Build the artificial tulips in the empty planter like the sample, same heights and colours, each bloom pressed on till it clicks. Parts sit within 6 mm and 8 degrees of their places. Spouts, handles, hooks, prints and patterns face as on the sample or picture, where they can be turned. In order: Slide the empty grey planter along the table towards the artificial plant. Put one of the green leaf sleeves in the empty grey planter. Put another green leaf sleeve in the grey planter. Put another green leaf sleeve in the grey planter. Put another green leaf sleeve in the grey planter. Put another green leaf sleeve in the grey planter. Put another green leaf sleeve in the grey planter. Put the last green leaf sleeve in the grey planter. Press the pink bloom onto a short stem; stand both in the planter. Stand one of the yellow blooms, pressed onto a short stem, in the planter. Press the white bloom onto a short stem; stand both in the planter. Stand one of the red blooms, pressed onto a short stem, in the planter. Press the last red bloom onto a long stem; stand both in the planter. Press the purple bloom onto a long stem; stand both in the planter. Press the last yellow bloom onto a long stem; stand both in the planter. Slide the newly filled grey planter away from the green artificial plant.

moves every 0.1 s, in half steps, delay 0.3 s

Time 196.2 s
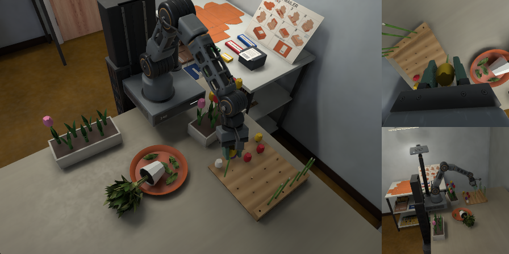C550 R544695383511593464404500473034e494611462

R390484524500510500500
R388486525502510501500
R387486527500508503500
R390486527500508503500
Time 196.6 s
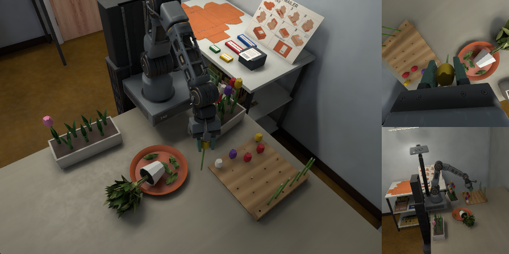C550 R521692388508593463402501479034e483605472

R389486528502510501500
R389486528502510501500
R387486530502508501500
R389486531500508500500
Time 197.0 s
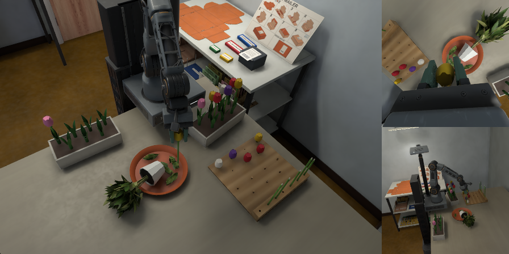C550 R497689394506592462401500485034e475603485

R392488531500510500500
R390488532502510501500
R390488532502508501500
R390488532502508501500
